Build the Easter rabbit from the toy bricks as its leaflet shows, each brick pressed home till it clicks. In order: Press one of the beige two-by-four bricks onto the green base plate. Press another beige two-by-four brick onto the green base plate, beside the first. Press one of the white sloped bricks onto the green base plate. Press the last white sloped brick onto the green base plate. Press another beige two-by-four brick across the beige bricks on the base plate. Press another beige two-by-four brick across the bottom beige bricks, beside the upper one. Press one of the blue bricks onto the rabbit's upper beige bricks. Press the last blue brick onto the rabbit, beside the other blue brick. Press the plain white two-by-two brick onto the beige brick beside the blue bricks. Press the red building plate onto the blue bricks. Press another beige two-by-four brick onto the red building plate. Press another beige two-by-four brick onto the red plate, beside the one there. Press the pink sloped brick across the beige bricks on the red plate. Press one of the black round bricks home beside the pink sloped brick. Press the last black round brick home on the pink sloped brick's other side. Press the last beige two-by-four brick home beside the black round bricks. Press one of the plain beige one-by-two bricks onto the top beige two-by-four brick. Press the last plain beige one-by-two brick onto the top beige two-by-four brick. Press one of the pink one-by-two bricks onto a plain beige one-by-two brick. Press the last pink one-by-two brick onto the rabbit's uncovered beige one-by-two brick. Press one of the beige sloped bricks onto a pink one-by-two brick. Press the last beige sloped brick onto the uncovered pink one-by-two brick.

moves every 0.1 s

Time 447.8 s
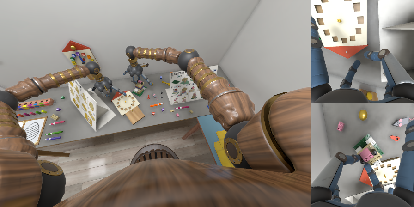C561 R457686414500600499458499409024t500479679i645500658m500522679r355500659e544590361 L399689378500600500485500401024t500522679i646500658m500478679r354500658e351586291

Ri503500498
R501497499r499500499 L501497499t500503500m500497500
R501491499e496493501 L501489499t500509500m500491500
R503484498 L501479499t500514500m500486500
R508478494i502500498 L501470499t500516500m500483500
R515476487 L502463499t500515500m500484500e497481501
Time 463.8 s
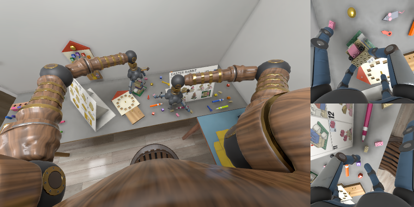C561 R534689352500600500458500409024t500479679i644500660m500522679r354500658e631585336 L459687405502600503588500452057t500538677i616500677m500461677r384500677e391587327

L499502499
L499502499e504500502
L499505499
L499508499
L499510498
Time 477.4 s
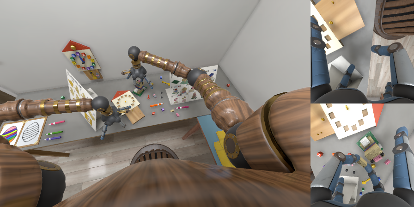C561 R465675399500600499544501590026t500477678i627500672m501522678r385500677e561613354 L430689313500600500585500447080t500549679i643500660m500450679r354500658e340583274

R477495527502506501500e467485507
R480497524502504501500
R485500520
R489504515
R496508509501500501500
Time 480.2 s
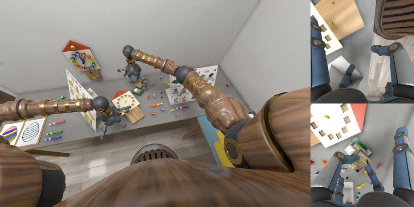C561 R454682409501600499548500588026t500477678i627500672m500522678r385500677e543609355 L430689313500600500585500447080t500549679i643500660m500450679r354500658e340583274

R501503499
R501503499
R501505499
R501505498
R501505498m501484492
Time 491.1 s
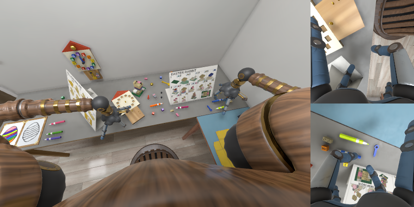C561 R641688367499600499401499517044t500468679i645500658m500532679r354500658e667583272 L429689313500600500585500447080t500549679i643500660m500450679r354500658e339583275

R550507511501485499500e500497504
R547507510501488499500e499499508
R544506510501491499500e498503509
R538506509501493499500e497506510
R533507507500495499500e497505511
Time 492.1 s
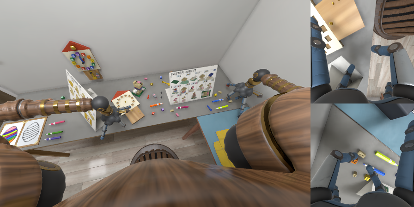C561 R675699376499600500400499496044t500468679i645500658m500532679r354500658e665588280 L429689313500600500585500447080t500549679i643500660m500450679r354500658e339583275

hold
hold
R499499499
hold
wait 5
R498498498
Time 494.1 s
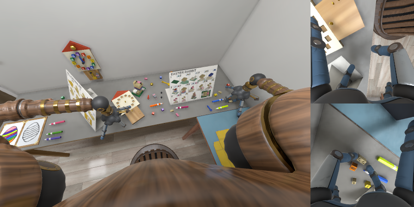C561 R675708375499600500400499496044t500468679i645500658m500532679r354500658e663594281 L429689313500600500585500447080t500549679i643500660m500450679r354500658e339582275

R500504499
hold
hold
R499499499t500504500m500498500
Rt500509500m500492500
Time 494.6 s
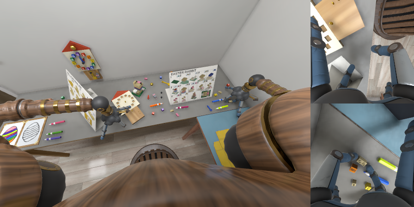C561 R676709375500600500400500496044t500468679i645500658m500532679r354500658e663595281 L429689313500600500585500447080t500549679i643500660m500450679r354500658e339582275

Rt500512500m500488500
Rt500506500m500489500
Rt500502499m500499499
Rt500506496i499500501m500492495r502500502
Rt500512493i495500504m500485491r507500506
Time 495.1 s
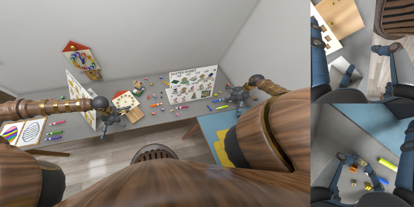C561 R676709375500600500400500496028t500477679i645500658m500525679r354500658e663595281 L429689313500600500585500447080t500549679i643500660m500450679r354500658e339582275

Rt500515492i491500507m500479488
Ri492500507r508500506
R499500499i492500506r508500506
R499501499i492500506r508500506
Ri492500505r508500505
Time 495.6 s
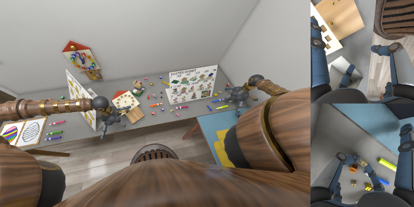C561 R676710375500600500400500496026t500478678i634500667m500524678r365500666e663595281 L429689313500600500585500447080t500549679i643500660m500450679r354500658e339582275

Ri492500505r508500505
Ri493500504r508500505
Ri493500504r508500505
hold
Ri496500502
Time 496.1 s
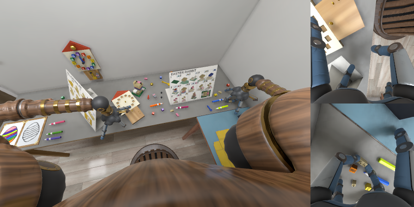C561 R676710375500600500400500496026t500478678i623500674m500524678r377500674e663595281 L429689313500600500585500447080t500549679i643500660m500450679r354500658e339583275

hold
Ri497500501
hold
R499498499i497500501
R499496499i497500501
R500489499
R499482499e503489499
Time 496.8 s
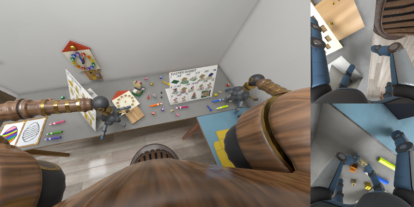C561 R676708375500600500400500496026t500478678i616500677m500524678r379500675e663594280 L429689313500600500585500447080t500549679i643500660m500450679r354500658e339582275

R492477497e505484497
R483474494
R471475491
R461477488
R454480486e504488492
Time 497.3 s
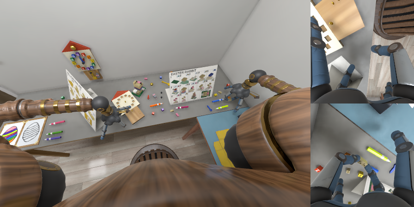C561 R663695372500600501400500496026t500478678i616500677m500524678r379500675e666586274 L429689313500600500585500447080t500549679i643500660m500450679r354500658e339583275

R452480486499499500500e504485493
R449482486499495501500e503487496
R449483486499490501500
R449484487499487501500
R449484488499485500500
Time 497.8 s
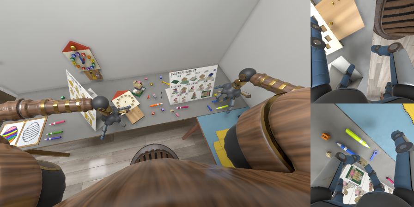C561 R636686364501600500401501483026t500478678i616500677m500524678r379500675e668579271 L429689313500600500585500447080t500549679i643500660m500450679r354500658e339583275

R449484489499485500500e499492513
R448485490499485501500e498492517
R447485492499485501500e497493521
R447485493499485501500e495494526
R448485494499485501500e493495530
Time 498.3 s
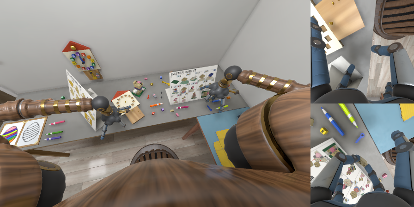C561 R608677359501600499410501456026t500478678i616500677m500524678r379500675e667574281 L430689313500600500585500447080t500549679i643500660m500450679r354500658e339583275

R448486495500485501500
R447486496500485500500
R447486497499485500500
R446487499499485501500
R446488500499485501500e479500546
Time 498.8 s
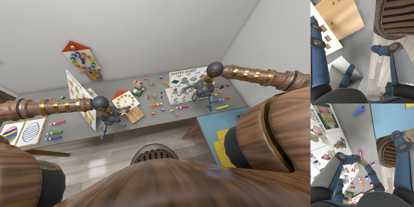C561 R578670357501600499427500431026t500478678i616500677m500524678r379500675e660573300 L430689313500600500585500447080t500549679i643500660m500450679r354500658e339582275

R447489502499485500500e476500548
R447490504500486500500e471501549
R447492506500488501500e467503548
R447494509499491501500e464506547
R448496513e461508545
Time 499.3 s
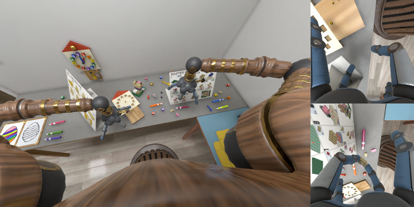C561 R549665360502600498446499416026t500478678i616500677m500524678r379500675e644573327 L430689313500600500585500447080t500549679i643500660m500450679r354500658e340583275

R449498515e459507542
R450500519
R452501522
R453502523
R453503524
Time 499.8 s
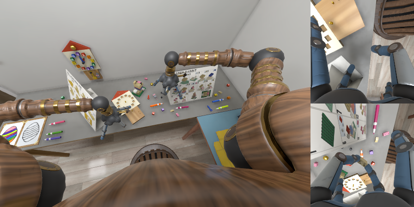C561 R521666371502600497446499416026t500478678i616500677m500524678r379500675e619578347 L430689313500600500585500447080t500549679i643500660m500450679r354500658e340582275

R453503525e452505527
R454502526e452503524
R455501527e454504520
R455501527e452503518
R456501527
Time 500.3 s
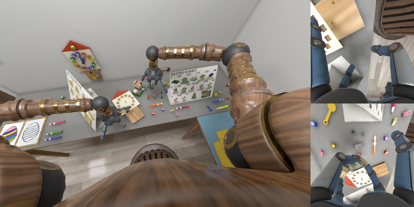C561 R495667385502600497446498416026t500478678i616500677m500524678r379500675e592580359 L430689313500600500585500447080t500549679i643500660m500450679r354500658e340582274

R457501527
R461502525
R465502523
R469502521e461501505
R473504518
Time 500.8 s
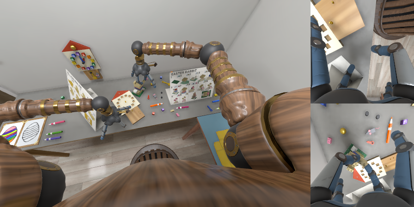C561 R473669398502600497446498416026t500478678i616500677m500524678r379500675e568581364 L430689312500600500585500447080t500549679i643500660m500450679r354500658e340582274

R479506514
R485508511
R493511506
R499511502
R502507500
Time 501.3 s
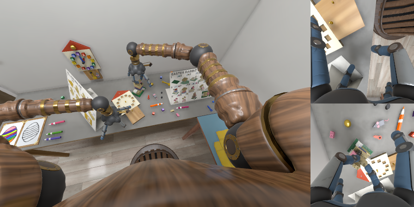C561 R465674403502600497446499416026t500478678i616500677m500524678r379500675e558585363 L430689312500600500585500447080t500549679i643500660m500450679r354500658e340582274

hold
hold
hold
hold
R502499499
R503499499
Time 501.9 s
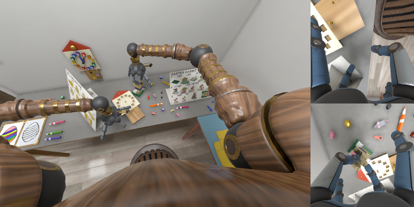C561 R465675403502600498446499416026t500478678i616500677m500524678r379500675e558585363 L430689312500600500585500447080t500549679i643500660m500450679r354500658e340582274

R503499500
hold
hold
hold
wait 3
R499501495501498500500
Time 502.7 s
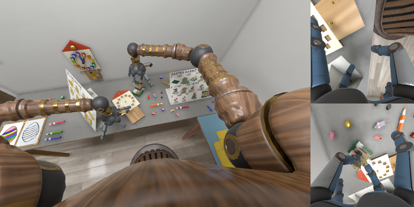C561 R465675403502600498447499415026t500478678i616500677m500524678r379500675e559585363 L430689312500600500585500447080t500549679i643500660m500450679r354500658e340582274

R497504491501497500500
R497508492500497501500
R499510496500497501500e495505499
R501510499e496503499
R501507500
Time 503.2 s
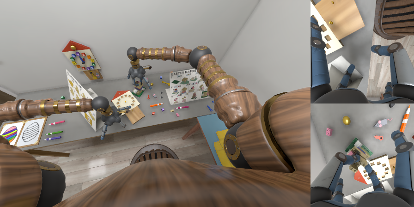C561 R464680401501600499451499413026t500478678i616500677m500524678r379500675e558587363 L430689313500600500585500447080t500549679i643500660m500450679r354500658e340582274

R501505499
R501502499
R502501499
R502502499
R501504499
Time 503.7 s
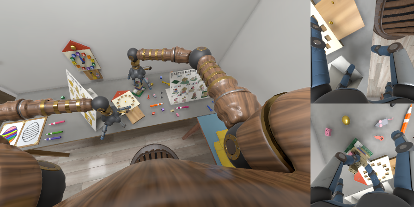C561 R464682401501600499451499413026t500478678i616500677m500524678r379500675e558588363 L430689313500600500585500447080t500549679i643500660m500450679r354500658e340582274

R501505499
R501505499
R501505499
R501506499
R501507499
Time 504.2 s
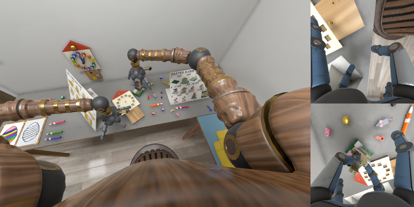C561 R464682402501600499450500413026t500479678i616500677m500524678r379500675e557589363 L430689313500600500585500447080t500549679i643500660m500450679r354500658e340583275

hold
hold
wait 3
R501508498t500515492m502474485
Rt500516491m502472484
R502509498t500517490m500473484
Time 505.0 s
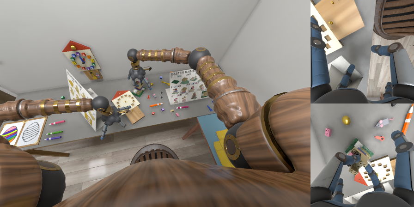C561 R464683402501600500450500413025t500480677i616500677m500524678r379500675e557589363 L430689313500600500585500447080t500549679i643500660m500450679r354500658e340583275

hold
hold
R501509498
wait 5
R502504498
R502500497t500513493m500479489
R502500498t500505498m500493497
R501500498t500500499m500501500
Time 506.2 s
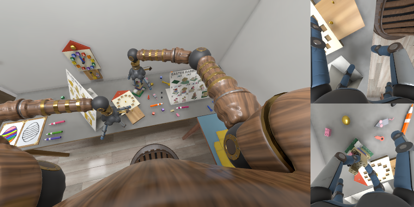C561 R464682401501600499451500413027t500479678i616500677m500525678r379500675e558589362 L430689313500600500585500447080t500549679i643500660m500450679r354500658e340582274

Rt500499500m500501500
Rt500499500m500501500
Rt500498500m500502500
Rt500497500m500503500
hold
Rt500497500m500501500
hold
R502498499m500499500
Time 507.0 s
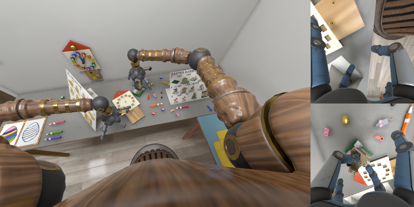C561 R464683401501600499451500413035t500475677i616500677m500529678r379500675e558589362 L430689313500600500585500447080t500549679i643500660m500450679r354500658e340582274

R502492499
R502484499t500498502i530500481m500498501r475500482
R507479494t500501502m500496501e509488502
R515478488t500502501i523500484m500496500
R527482480500502500500t500502499i507500494m500496498r493500494
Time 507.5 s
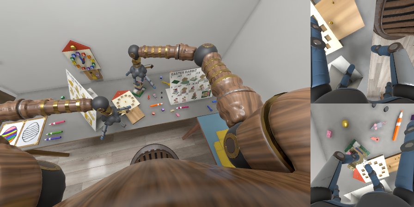C561 R469673397501600500450500413031t500475679i645500659m500525679r356500659e564584363 L430689312501600500585500447080t500549679i643500660m500450679r354500658e340582274

R536488474500505500500t500508496i499500500m500488494r502500502
R541492470500506501500t500502499i501500499m500496498r499500500e546497494
R543495467500507501500t500506498i497500503m500491496r504500503e548497491
R544498466500507500500t500509495i492500506m500486492r506500505
R544500467500507500500t500511494i492500506m500484491r509500507
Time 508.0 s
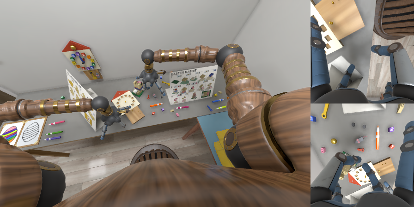C561 R491670381499600502440501420005t500485673i639500663m500510671r363500665e590582360 L430689313500600500585500447080t500549679i643500660m500450679r354500658e340582274

R544504467500508500500t500493504i504500496m500511506r497500497
R544508467499508500500i509500493r493500494e543504481
R543511467499507500500r490500492
R542513468500507500500
R541517468500508500500r495500496
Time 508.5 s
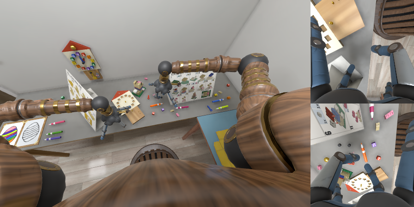C561 R515676364498600503429501430028t500476679i646500657m500523679r360500663e615585348 L430689313500600500585500447080t500549679i643500660m500450679r354500658e340582274

R541519469500508501500r495500496
R540521470500507501500r495500496
R538522471500507500500r496500496
R535522473500507500500r497500497e528508470
R532521475500506500500
